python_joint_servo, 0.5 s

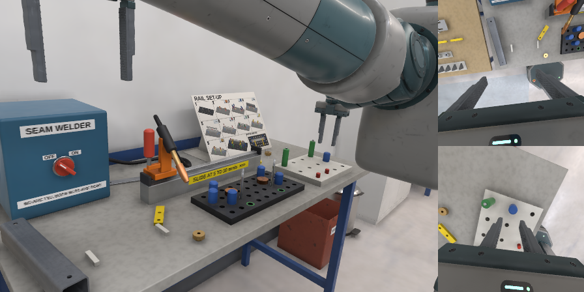R joints 87 82 -97 113 -94 81 -68, 464 -511 115, 0 1 -100, -99 -17 0, 45. L joints 160 77 -135 112 112 -108 32, 419 508 399, 0 0 -100, 0 -100 0, 128. Torso joints 775. Base. Camera -98 726 444, 67 -69 -28, -71 -71 6
right.servo_j([1.514, 1.430, -1.692, 1.973, -1.640, 1.407, -1.192])
right.gripper.move(0.045)
left.servo_j([2.795, 1.344, -2.351, 1.947, 1.946, -1.881, 0.562])
left.gripper.move(0.128)
torso.move(0.775)
base.move(0.000, 0.000, 0.000)

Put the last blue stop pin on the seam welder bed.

right.servo_j([1.468, 1.440, -1.705, 1.924, -1.666, 1.353, -1.245])
